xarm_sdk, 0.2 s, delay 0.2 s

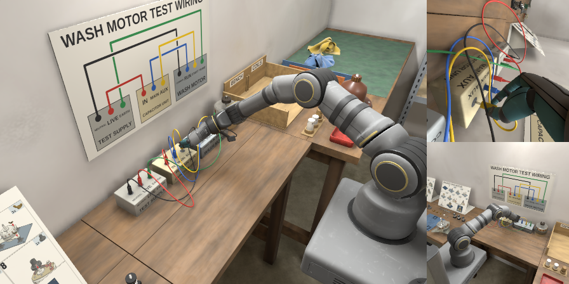R 687 -33 92, 81 2 -59, 0 100 4, 1, tips 13 29 105, 14 48 106, 5 37 56. Base. Camera 109 621 742, 46 -66 -60, -83 -56 0
arm.set_servo_cartesian([687.1, -33.1, 91.6, 176.1, 53.6, 176.8])
arm.set_gripper_position(10)
arm.move_thumb(12.5, 28.8, 104.9)
arm.move_index(13.7, 47.9, 105.8)
arm.move_middle(5.3, 36.7, 56.3)
base.move(0.0, 0.0, 0.0)

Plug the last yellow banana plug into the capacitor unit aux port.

arm.set_servo_cartesian([687.1, -33.3, 91.3, 176.1, 53.6, 176.8])
arm.set_gripper_position(29)
arm.move_thumb(12.5, 26.8, 104.8)
arm.move_index(12.7, 51.9, 105.7)
arm.move_middle(5.2, 36.7, 58.3)
